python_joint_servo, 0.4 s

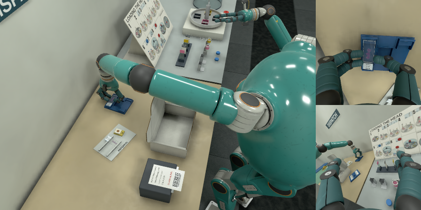R joints 20 45 39 121 -70 63 -102, 465 -308 238, 63 77 -7, 68 -59 -44, 126, tips 0 -75 146, 12 74 147, -12 74 147. L joints 120 53 -121 57 126 -64 35, 652 302 13, 2 0 -100, -95 -30 -2, 20, tips 0 19 129, 12 -18 130, -12 -18 130. Torso joints 402. Base. Camera -61 797 925, 43 -50 -75, -76 -65 0
right.servo_j([0.343, 0.785, 0.677, 2.110, -1.230, 1.108, -1.777])
right.gripper.move(0.126)
right.move_thumb(0.000, -0.075, 0.146)
right.move_index(0.012, 0.074, 0.147)
right.move_middle(-0.012, 0.074, 0.147)
left.servo_j([2.087, 0.928, -2.118, 0.998, 2.194, -1.109, 0.608])
left.gripper.move(0.020)
left.move_thumb(0.000, 0.019, 0.129)
left.move_index(0.012, -0.018, 0.130)
left.move_middle(-0.012, -0.018, 0.130)
torso.move(0.402)
base.move(0.000, 0.000, 0.000)

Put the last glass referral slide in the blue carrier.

left.gripper.move(0.024)
left.move_thumb(0.000, 0.021, 0.129)
left.move_index(0.012, -0.020, 0.130)
left.move_middle(-0.012, -0.019, 0.130)
